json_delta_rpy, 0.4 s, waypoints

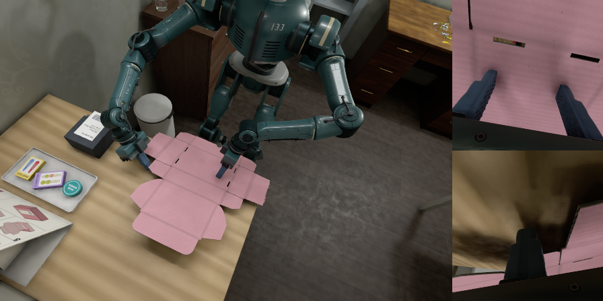R 642 -157 828, 18 59 -79, -96 -5 -26, 0. L 512 89 820, 31 -17 -94, 95 1 31, 71. Base. Camera 900 179 1632, -49 -12 -86, -43 90 12

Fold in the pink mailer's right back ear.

{"right": {"position": {"x": -11.3, "y": 10.8, "z": 32.6}, "rotation": {"roll": -0.1, "pitch": 0.1, "yaw": -0.1}}, "left": {"position": {"x": 2.0, "y": 0.8, "z": -9.0}, "rotation": {"roll": -0.1, "pitch": -0.3, "yaw": 0.0}}, "base": {"forward": 0.0, "left": -0.2, "turn_left": 0.0}}
